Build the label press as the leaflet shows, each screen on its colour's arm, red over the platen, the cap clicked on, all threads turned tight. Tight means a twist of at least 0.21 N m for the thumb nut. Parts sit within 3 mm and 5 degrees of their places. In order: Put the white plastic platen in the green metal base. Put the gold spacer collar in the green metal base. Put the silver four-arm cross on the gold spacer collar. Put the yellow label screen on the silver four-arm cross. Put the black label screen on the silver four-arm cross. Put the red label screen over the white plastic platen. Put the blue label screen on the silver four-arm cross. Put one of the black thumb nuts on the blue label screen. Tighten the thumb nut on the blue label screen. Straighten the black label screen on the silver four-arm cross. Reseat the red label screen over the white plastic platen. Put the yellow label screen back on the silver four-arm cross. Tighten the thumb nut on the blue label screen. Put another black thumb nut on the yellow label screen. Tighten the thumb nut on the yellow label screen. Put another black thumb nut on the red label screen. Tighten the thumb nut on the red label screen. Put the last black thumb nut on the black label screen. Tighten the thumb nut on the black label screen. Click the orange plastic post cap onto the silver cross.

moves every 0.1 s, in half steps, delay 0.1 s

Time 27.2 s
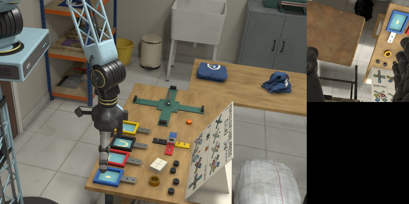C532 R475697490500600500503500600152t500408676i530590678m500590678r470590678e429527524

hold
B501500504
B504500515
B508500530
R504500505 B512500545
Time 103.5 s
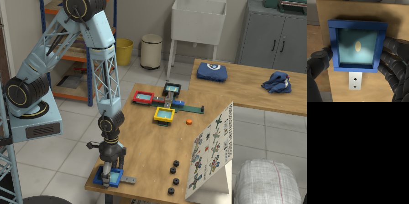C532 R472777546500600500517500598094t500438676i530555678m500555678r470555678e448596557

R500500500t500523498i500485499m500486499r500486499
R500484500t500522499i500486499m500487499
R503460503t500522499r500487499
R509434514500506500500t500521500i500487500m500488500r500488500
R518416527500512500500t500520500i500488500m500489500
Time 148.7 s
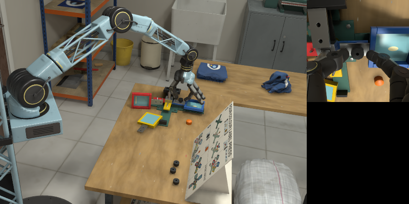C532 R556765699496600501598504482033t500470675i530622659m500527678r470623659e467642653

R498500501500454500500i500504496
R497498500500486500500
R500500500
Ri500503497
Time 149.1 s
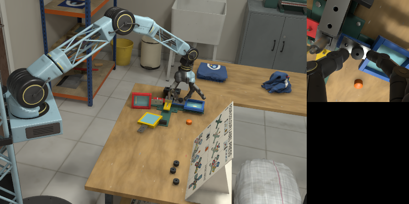C532 R556765699496600499598504520033t500470675i530622660m500527678r470624657e469642650

R500500500500486500500t500502500m500498500
R500502500500450500500t500504500m500496500
R500504500500420500500
R500504500500438500500t500504500m500496500
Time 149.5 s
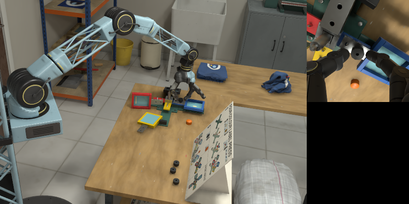C532 R556765699497600499594504535031t500472675i530621661m500525678r470624657e470642649

Rt500504500m500496500
R498500501500500500500t500499500m500501500
R500500500500506500500t500508497i500503498m500487495r500498502
R500500500500510500500t500519493i500499501m500471487r500493506
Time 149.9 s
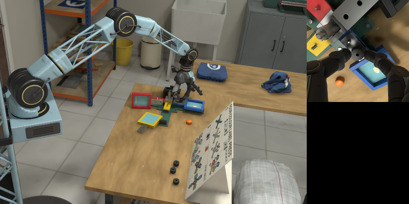C532 R556766699497600498581504559024t500475676i530621661m500522678r470624657e472642647

R500498500500518500500t500528488i500495504m500460479r500493506
R500498500500544500500t500526489i500492506m500462480r500492506
R500498500500576500500i500492506m500463481r500492506
R500498497500594500500t500524490i500492506m500465483r500492506
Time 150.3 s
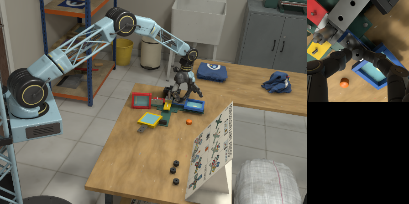C532 R556766699497600498590504544019t500477675i530617664m500519677r470617663e471642648

R500498497500598500500t500522491i500492505m500467484r500492505
R499498498502600499500t500521491i500492505m500469485r500492505
R500498500502600499500t500520492m500470486r500492505e478500529
R500498500500598500500i500494503m500471487r500492505
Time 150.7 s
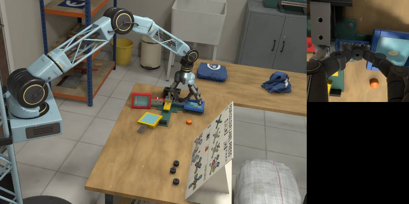C532 R556766699496600501597504476019t500477675i530607671m500520677r470607670e468642653

R499498498500598500500t500519493i500494503r500492504
R499498498499596498500i500495503m500472487r500495502
R499498498499594498500t500518493i500495503r500497501
R500500500500594500500i500496502m500473488r500497501
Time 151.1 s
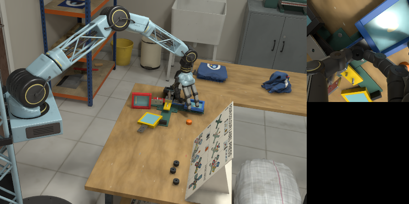C532 R556766698498600503557504418020t500477675i530601674m500520677r470598675e463642659

R500498500502596499500i500498501r500497501
R499498498500594500500
R498498501500592500500t500517494i500499500m500474489
R500498500500568500500
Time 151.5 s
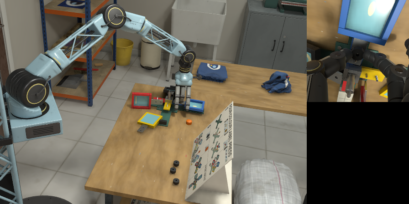C532 R556766698500600504492504400020t500477675i530597676m500520677r470595676e458643664

R500498500499532498500
Rt500516494i500498500m500475489
Rm500476490
Rt500514495m500478491
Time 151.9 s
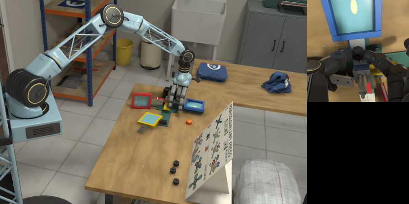C532 R556766699501600503462504408020t500477675i530595676m500520677r470595676e456645667

Rt500507498i500501500m500489496
R499496498t500499500m500499500
Rm500501500
hold
Rt500500499m500500499
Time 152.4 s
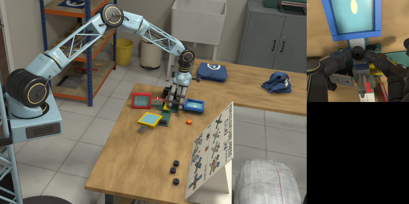C532 R556766699502600503462504408024t500475676i530595676m500522678r470595676e456644667

R500498500t500499500m500501500
R500490500t500495500i500504498m500505500r500504498
R502482499t500490500i500516491m500511500r500515492
R500468500t500488500i500520489m500512500r500517491
R500456500500498500500t500487500i500519488m500512500r500520487
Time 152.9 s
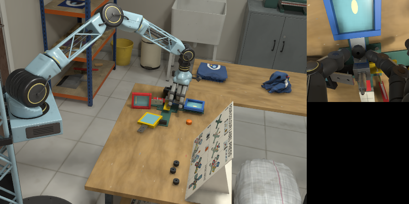C532 R556764699502600503462504408033t500471675i530600674m500527678r470599674e455643667

R498446504500486500500t500488500i500514489m500511500r500516489
R496444508498470501500t500488500i500506495m500511500r500512491
R494452518498456501500t500487500i500505496m500512500
R492464531498450501500t500487500i500505496m500512500r500502498
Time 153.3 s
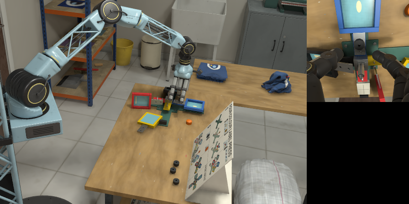C532 R556754699501600503472503404061t500457676i530617663m500541678r470622659e454638665

R490478537498446501500t500487500i500505496m500512500r500502498
R488492542498446501500t500487500i500504496m500512500r500503497e501510507
R486502543498446501500t500488500m500512500
R486506543500446500500t500488500i500503497m500511500r500504496
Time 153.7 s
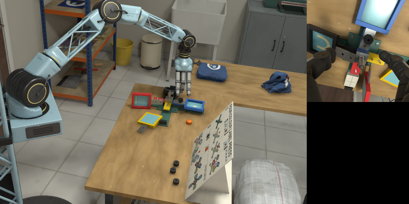C532 R554748706500600502510502401090t500442676i530622659m500556678r470622660e454638664

R488508542500446500500t500488500m500511500
R488508539499446498500t500489500i500503497m500510500
R487510540499446498500i500503497
R487510540499448498500
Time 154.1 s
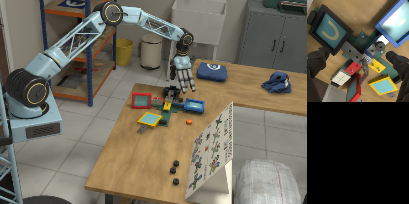C532 R551750715499600501548501412117t500429676i530621660m500569678r470622660e455640665

R488512539500448500500i500503497
R488514542500446500500
R488516539499448498500
R488518539499452498500i500503497
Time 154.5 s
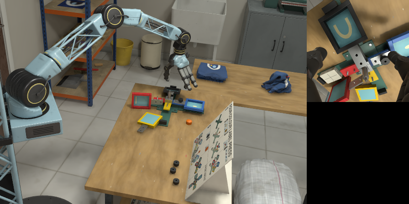C532 R548752724500600500578500438124t500425676i530619662m500572678r470622660e456644667

R490520535500458500500
R493522529500462500500i500503497
R492524522502468499500i500503497
R493526516502474499500i500503497
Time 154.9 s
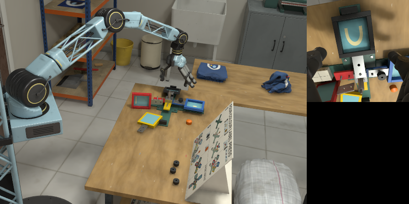C532 R546756731501600499594499466124t500425676i530618663m500572678r470622660e457649669

R495526510500482500500
R498524504500490500500i500505496
R501516502i500506495
hold
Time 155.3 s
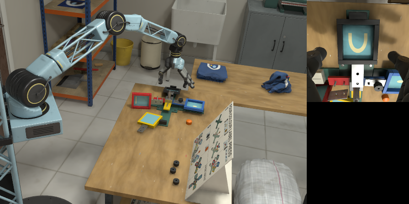C532 R545762734501600499598499480124t500425676i530616665m500572678r470622660e458652670

Ri500505496
Ri500505496
R499500498t500501500i500506495r500503497
R500506497500498500500t500504500m500496500
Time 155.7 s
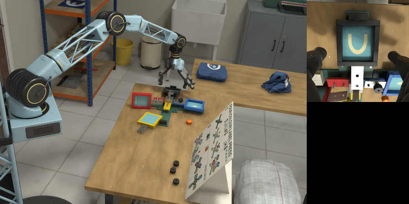C532 R545763734501600500598499480124t500425676i530620661m500572678r470622660e458652670

R502516499501496502500t500505500m500495500
R502526499500496503500
R502530499t500503500m500497500
R500528500501498502500t500502500
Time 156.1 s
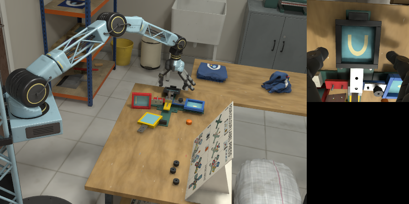C532 R546766734500600500598500482116t500429676i530623658m500568678r470621660e459654670

R500524500t500502501i500501499m500493501r500503497
R500520497t500510502i500498502m500481501r500499500
R500516500t500501500i500501499m500501500r500504496
R498508501i500502498m500506499r500505496
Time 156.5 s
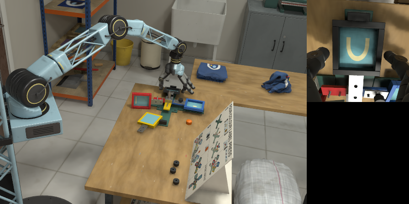C532 R546771733499600500599501483105t500432677i530623659m500560679r470620662e460657670

Rm500510499r500509492
Ri500503497r500505496
Rr500502498
Rt500503500i500503497m500500499
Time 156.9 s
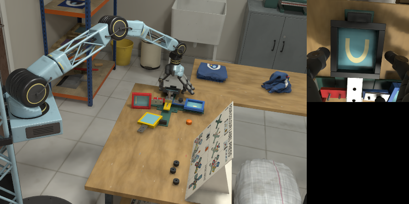C532 R545772734500600500599500483112t500431676i530622659m500566678r470625657e461658670

Rt500507500m500496500
Rt500510500m500493500
Rt500510500i500503497m500490501
Rm500494500
